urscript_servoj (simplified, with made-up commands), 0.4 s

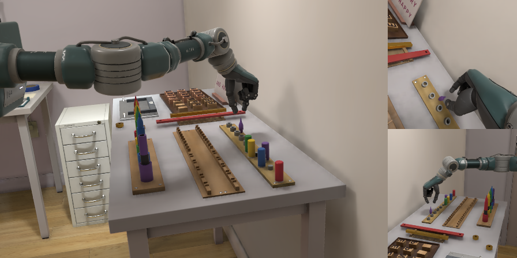R joints 85 6 -83 59 69 -58 22, 695 124 885, -1 0 -100, 84 55 -1, 9, tips 15 30 124, 15 64 126, 7 44 74, -10 40 66, -22 39 60. Torso joints 598. Base. Camera 526 -985 1177, 3 95 -30, 100 -5 -7
servoj([1.4786, 0.1133, -1.4451, 1.0257, 1.2050, -1.0172, 0.3847])
rq_move(232)
set_thumb([0.015, 0.030, 0.124])
set_index([0.015, 0.064, 0.126])
set_middle([0.007, 0.044, 0.074])
set_ring([-0.010, 0.040, 0.066])
set_little([-0.022, 0.039, 0.060])
set_torso([0.598])
set_base([0.000, 0.000, 0.0000])

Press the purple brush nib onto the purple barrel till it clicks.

servoj([1.4749, 0.1030, -1.4469, 1.0072, 1.1990, -1.0079, 0.3771])
rq_move(233)
set_index([0.015, 0.063, 0.126])
set_ring([-0.010, 0.040, 0.065])
set_little([-0.021, 0.039, 0.060])
set_base([0.000, 0.000, -0.0003])
